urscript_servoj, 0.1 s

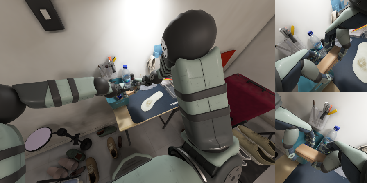R joints 145 -6 -23 120 -44 9 6, 508 -174 184, 0 41 -91, 100 0 0, 28, tips 14 18 105, 20 59 105, 4 59 105, -10 56 102. L joints 120 3 63 98 39 11 5, 506 -120 178, -5 -37 -93, -98 18 -2, 53, tips 13 -7 105, 18 -73 106, 3 -73 105, -10 -73 102. Torso joints 630. Camera 126 -32 640, 60 -26 -76, -40 -92 0
servoj([2.5385, -0.1071, -0.4045, 2.0861, -0.7640, 0.1502, 0.0996]) # right
rq_move(166) # right
set_thumb([0.014, 0.018, 0.105]) # right
set_index([0.020, 0.059, 0.105]) # right
set_middle([0.004, 0.059, 0.105]) # right
set_ring([-0.010, 0.056, 0.102]) # right
servoj([2.1020, 0.0497, 1.0975, 1.7125, 0.6887, 0.2003, 0.0797]) # left
rq_move(87) # left
set_thumb([0.013, -0.007, 0.105]) # left
set_index([0.018, -0.073, 0.106]) # left
set_middle([0.003, -0.073, 0.105]) # left
set_ring([-0.010, -0.073, 0.102]) # left
set_torso([0.630])

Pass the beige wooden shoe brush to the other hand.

rq_move(211) # right
set_thumb([0.017, 0.059, 0.085]) # right
set_index([0.017, 0.034, 0.096]) # right
set_middle([0.004, 0.046, 0.100]) # right
set_ring([-0.010, 0.050, 0.101]) # right
servoj([2.1028, 0.0510, 1.0976, 1.7135, 0.6888, 0.1998, 0.0795]) # left
rq_move(104) # left
set_thumb([0.013, -0.011, 0.105]) # left
set_index([0.018, -0.068, 0.106]) # left
set_middle([0.003, -0.067, 0.105]) # left
set_ring([-0.010, -0.068, 0.102]) # left
